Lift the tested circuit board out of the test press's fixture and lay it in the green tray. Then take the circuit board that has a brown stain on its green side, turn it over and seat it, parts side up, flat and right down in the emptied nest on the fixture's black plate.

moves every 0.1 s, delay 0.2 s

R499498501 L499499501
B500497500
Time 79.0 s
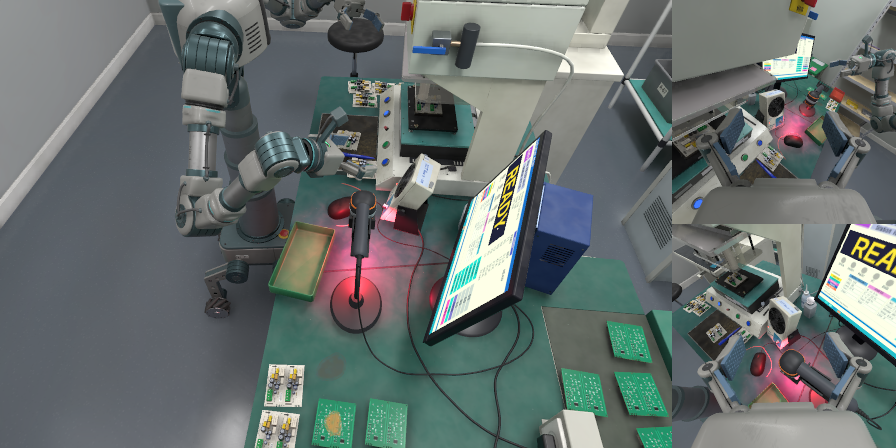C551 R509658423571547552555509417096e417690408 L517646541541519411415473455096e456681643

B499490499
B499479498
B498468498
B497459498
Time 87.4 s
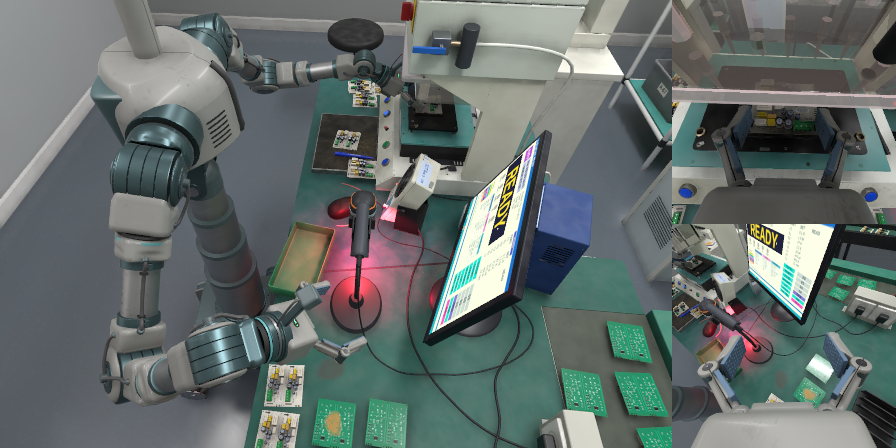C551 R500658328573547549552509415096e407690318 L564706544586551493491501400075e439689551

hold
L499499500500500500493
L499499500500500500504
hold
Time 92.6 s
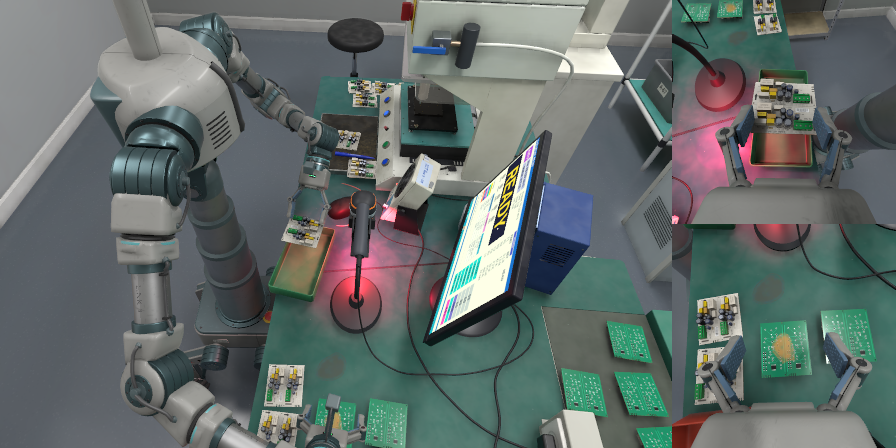C551 R495734311512571570599500483096e419686313 L476717428479560423404500526075e443700535

R499505502501499500500 L497510491
R499510503502498500500 L495518483
R499514503502498500500 L493525477
R499515503502499500500 L493529476e491514476
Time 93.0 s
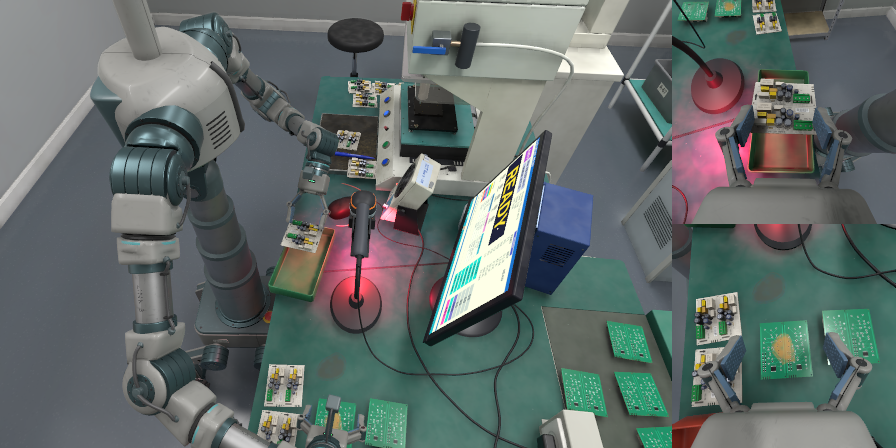C551 R495736312511570571599500484096e420687314 L475721425479560423404500527075e443701533

R499514503502499499500 L494531479500499500500
R499512502501499499500 L495530487
R499509502501499500500 L497528496500499499500
R499507502 L499522501
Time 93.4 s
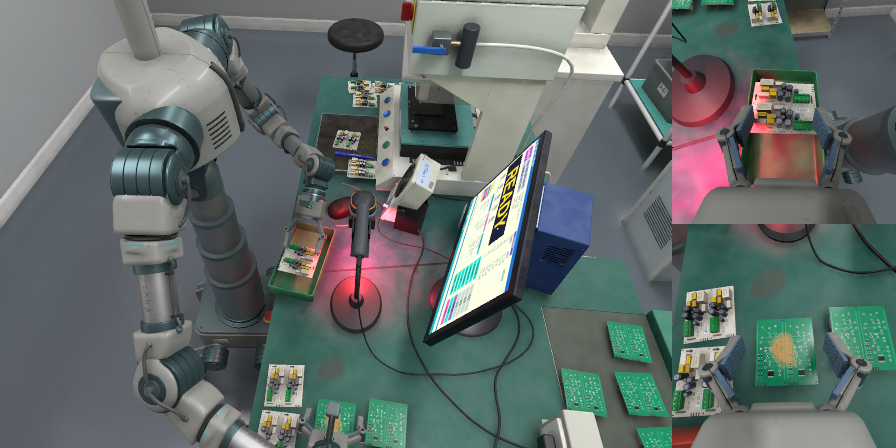C551 R495744313510567573599500486096e423688315 L473734415479560423404499526075e440706524

R499506502 L500515502
R499506501 L500511501
R499505500 L499508501
R499502501 L499504501
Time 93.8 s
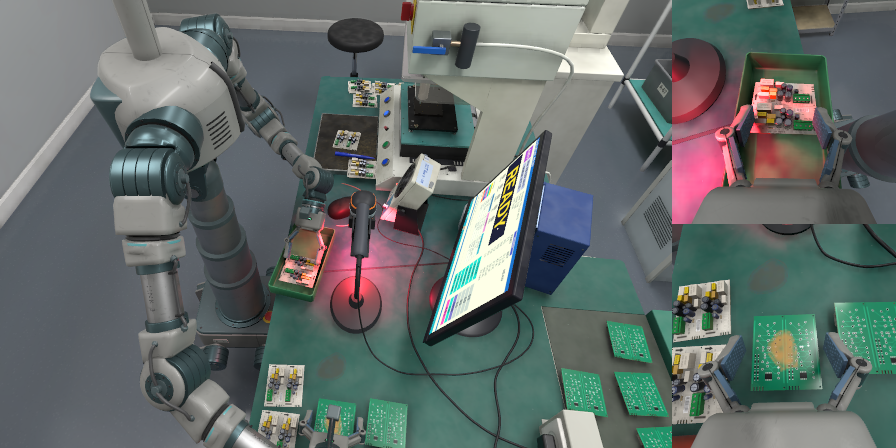C551 R495748313509566574599500487096e426689316 L473744414480560423403500526075e438708522

R499499501
hold
R499498501500500500481
R499498501
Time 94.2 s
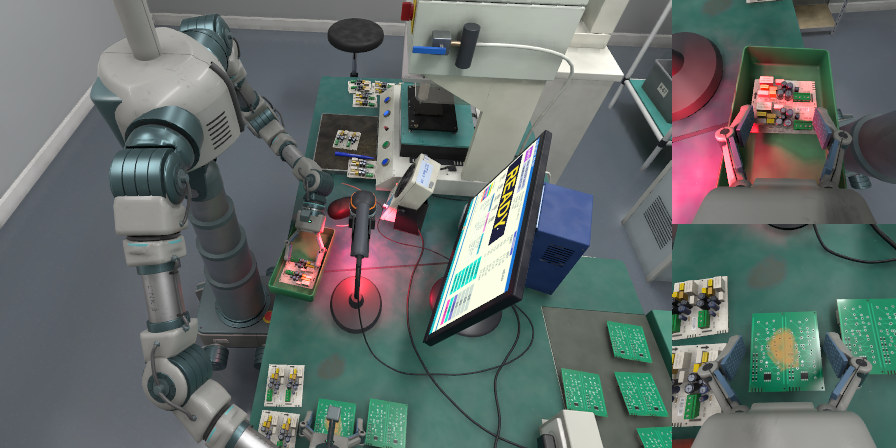C551 R495749313509567574599501487096e426689316 L472746414480560423403500526075e437708522

hold
hold
hold
R499498501499500500493
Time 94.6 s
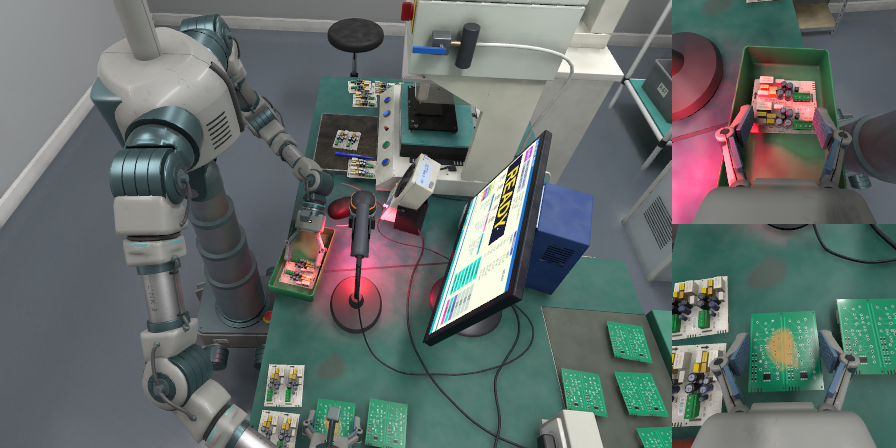C551 R495749313509566574599501487083e426689316 L472746414480560423403500526075e437708522

R499498501499500500504
hold
hold
hold
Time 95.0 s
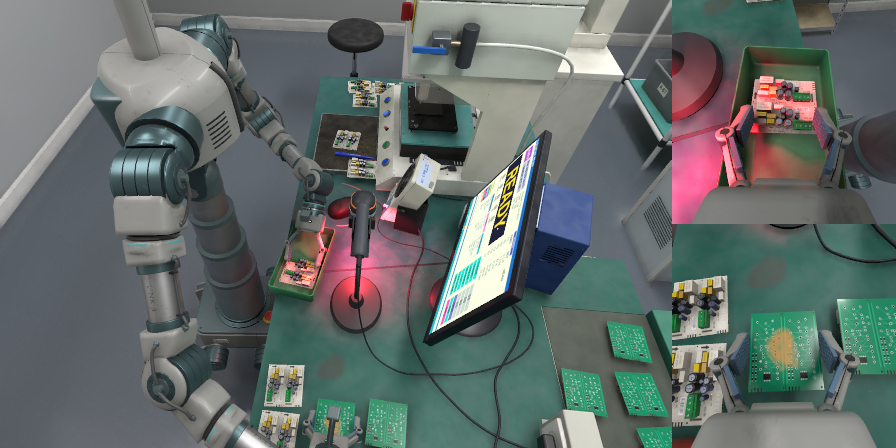C551 R495749313509567574599501487083e426689316 L472746414480560423403500526075e437708522

hold
R499491501e500501501 L499500501
R499482501 L499501501500500500510
R498474504501500500500 L499501501500500500507
